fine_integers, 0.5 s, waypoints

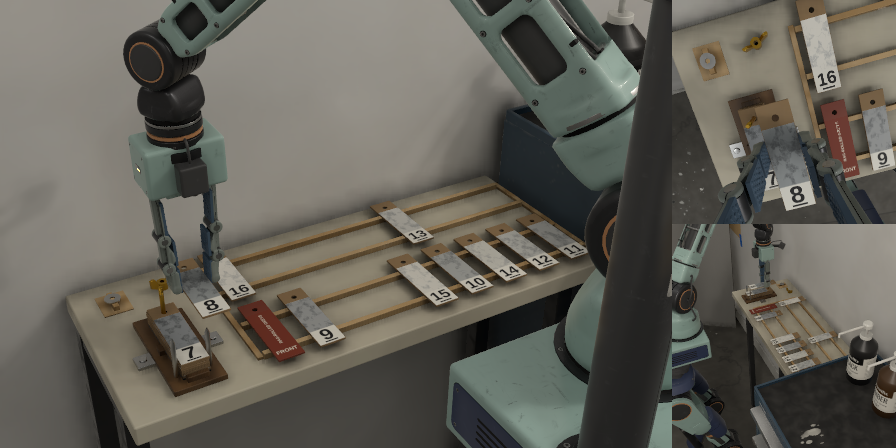R 470 284 104, 0 -2 -100, 0 -100 2, 35. Base. Camera -452 579 738, 76 -41 -51, -48 -88 -1
46978,28444,10416,31260,-11,32,3498,0,0,0

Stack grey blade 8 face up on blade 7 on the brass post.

46475,31820,9714,31351,-134,27,2617,4,-20,8
